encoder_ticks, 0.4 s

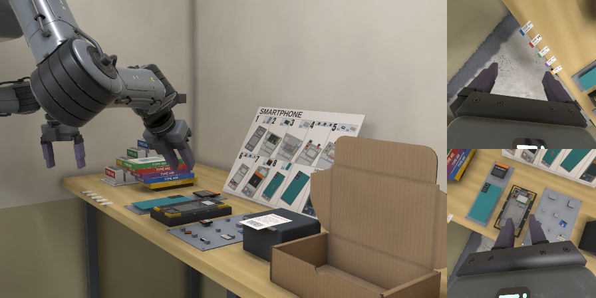R joints -3 47 -31 125 -29 -51 -127, 416 -174 975, 57 26 -78, 50 -86 8, 32. L joints -32 1 1 131 -12 -92 -132, 273 244 928, 12 3 -99, 59 -81 5, 94. Torso joints 571. Base. Camera -178 -1126 1180, 60 79 -15, 80 -60 0
2014,2588,1697,3467,1721,1472,604,32,1685,2062,2057,3538,1910,1001,551,94,571,0,0,2048

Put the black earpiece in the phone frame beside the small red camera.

2116,2694,1699,3353,1455,1765,505,32,1685,2064,2056,3538,1910,1001,553,94,571,0,0,2048
